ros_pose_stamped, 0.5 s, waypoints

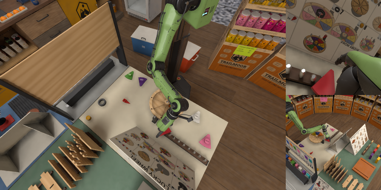R 487 -473 50, 1 7 -100, 15 -99 -7, 52, tips 16 9 124, 22 116 119, 7 37 96, -10 40 66. Base. Camera 602 -633 849, -43 17 -89, 48 88 -6
pose: {position: {x: 0.4873, y: -0.4731, z: 0.0502}, orientation: {x: -0.996, y: -0.075, z: -0.006, w: 0.037}}
gripper: {position: 0.0525}
thumb: {thumb_x: 0.0155, thumb_y: 0.0091, thumb_z: 0.1240}
index: {index_x: 0.0225, index_y: 0.1160, index_z: 0.1189}
middle: {middle_x: 0.0069, middle_y: 0.0372, middle_z: 0.0964}
ring: {ring_x: -0.0099, ring_y: 0.0398, ring_z: 0.0660}
base: {forward: 0.0000, left: 0.0000, turn_left: 0.000}

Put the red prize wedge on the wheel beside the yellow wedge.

pose: {position: {x: 0.4875, y: -0.4724, z: 0.0413}, orientation: {x: -0.997, y: -0.071, z: -0.012, w: 0.040}}
gripper: {position: 0.0492}
thumb: {thumb_x: 0.0165, thumb_y: 0.0107, thumb_z: 0.1250}
index: {index_x: 0.0225, index_y: 0.1174, index_z: 0.1182}
middle: {middle_x: 0.0069, middle_y: 0.0320, middle_z: 0.0886}
ring: {ring_x: -0.0099, ring_y: 0.0398, ring_z: 0.0657}
